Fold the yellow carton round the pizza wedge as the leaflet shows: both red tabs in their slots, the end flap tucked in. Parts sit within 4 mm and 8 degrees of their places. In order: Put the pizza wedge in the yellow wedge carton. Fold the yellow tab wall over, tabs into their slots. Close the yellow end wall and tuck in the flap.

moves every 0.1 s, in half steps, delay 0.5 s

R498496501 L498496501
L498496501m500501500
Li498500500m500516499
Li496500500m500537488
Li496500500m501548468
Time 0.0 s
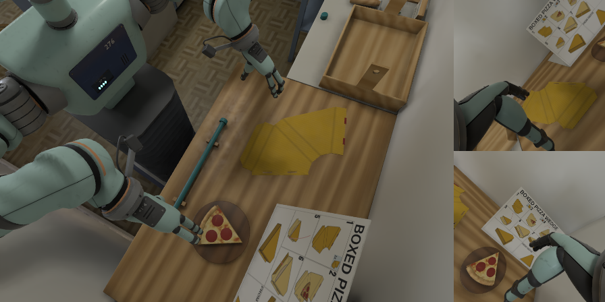C568 R474614257500600500583500444081t513490603i518589604m503590605e383575246 L518627342500600500417500556081t513510603i518411604m503410605e517601425

Li497500500m502537463
Lm501517472
hold
Lm500502494
Lm500500496
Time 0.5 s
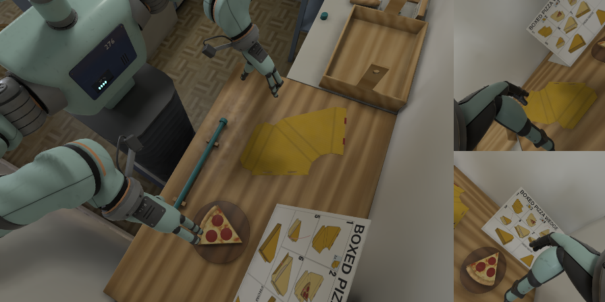C568 R474614257500600500583500444081t513490603i518589604m503590605e383575246 L518627342500600500417500556074t513510603i515411604m503437600e517601425

Rm500499500
Ri498500500m500484499
Ri496500500m500463488
Ri496500500m501452468
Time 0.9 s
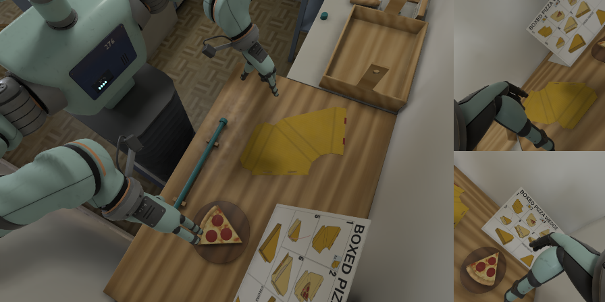C568 R474614257500600500583500444081t513490603i518589604m503590605e383575246 L518627342500600500417500556061t513510603i513411604m505463566e517601425

Ri497500500m502463463
Rm502483472
hold
Rm500498494
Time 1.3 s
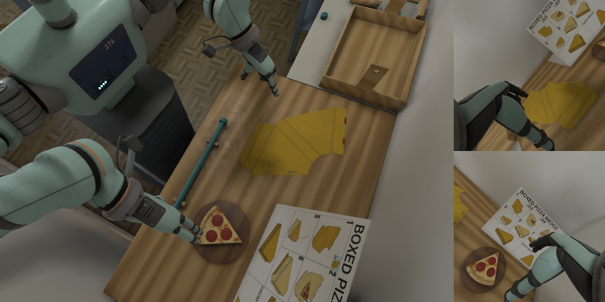C568 R474614257500600500583500444079t513490603i516589604m503573604e383575246 L518627342500600500417500556061t513511603i513411604m505463563e517601425

Rm500500496
B501505497
B504516489
Rm500500499 B507526482
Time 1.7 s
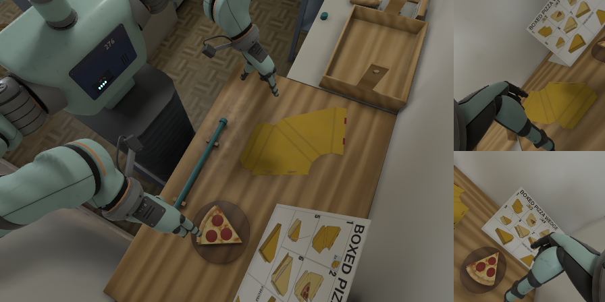C568 R474614257500600500583500444061t513489603i513589604m505537567e383575246 L518627342500600500417500556061t513511603i513411604m505463563e517601425

B508528481
B505518488
hold
hold
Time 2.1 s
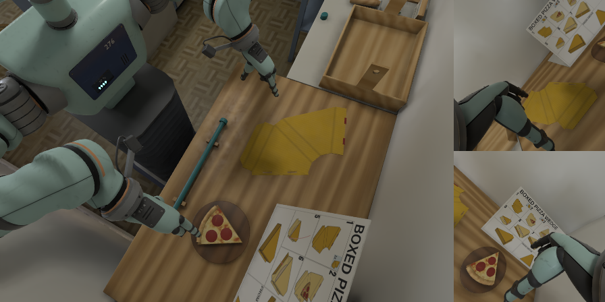C568 R473614257500600500582500443061t513489603i513589604m505537563e383575246 L518627341500600501418500557061t513511603i513411604m505463563e518601426

hold
L493496498
R508498509
hold
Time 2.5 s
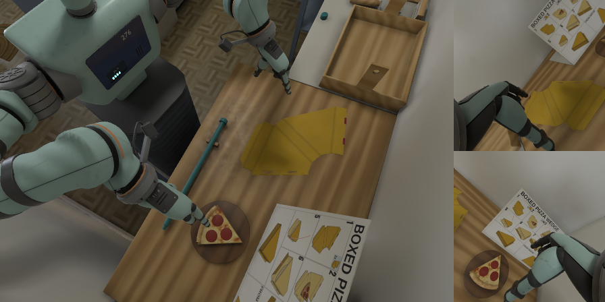C568 R478614263499600499580500440061t513489603i513589604m505537562e385575254 L527628344499600500420499560061t513511603i513411604m505463563e529601426

hold
hold
hold
hold
